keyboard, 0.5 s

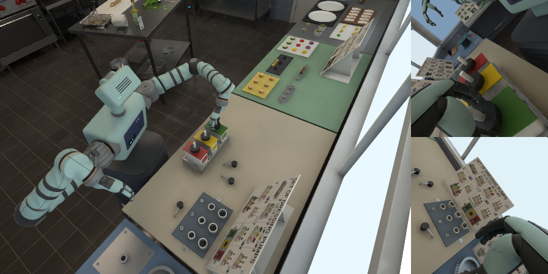R -340 718 350, 0 100 0, 95 0 -32, 57, tips 12 5 104, 20 74 105, 5 74 105. L -6 879 813, 0 100 0, 48 0 88, 42, tips 13 -11 105, 20 -65 106, 5 -66 105. Base. Camera 1019, -5 77 64, 100 7 0

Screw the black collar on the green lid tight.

L> q1 z4 thumb 1 16 2 index 1 -10 1 middle 0 -10 2
